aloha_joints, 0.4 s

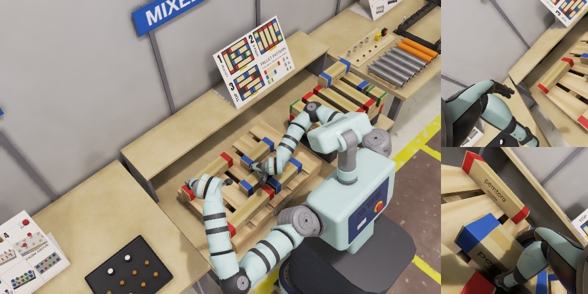R joints 94 24 -92 105 74 -100 143, 461 50 151, 0 0 -100, 100 -1 0, 63, tips 13 0 104, 18 77 105, 3 75 105. L joints 137 122 -89 122 131 -101 61, 397 400 495, 0 0 -100, -100 0 0, 81, tips 13 10 103, 18 -89 104, 3 -90 105. Torso joints 179. Base. Camera -234 722 1674, 50 -35 -80, -67 -74 -9
[2.386, 2.124, -1.562, 2.126, 2.286, -1.762, 1.061, 1.00, 0.013, 0.010, 0.103, 0.018, -0.089, 0.104, 0.003, -0.090, 0.105, 1.647, 0.417, -1.614, 1.838, 1.283, -1.754, 2.489, 0.78, 0.013, 0.000, 0.104, 0.018, 0.077, 0.105, 0.003, 0.075, 0.105, 0.179, 0.000, 0.000, 0.000]

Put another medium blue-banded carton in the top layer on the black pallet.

[2.386, 2.124, -1.562, 2.126, 2.286, -1.762, 1.061, 1.00, 0.013, 0.010, 0.103, 0.018, -0.089, 0.104, 0.003, -0.090, 0.105, 1.649, 0.418, -1.613, 1.841, 1.287, -1.757, 2.491, 0.45, 0.016, 0.049, 0.092, 0.017, 0.043, 0.099, 0.003, 0.056, 0.101, 0.179, 0.000, 0.000, 0.000]
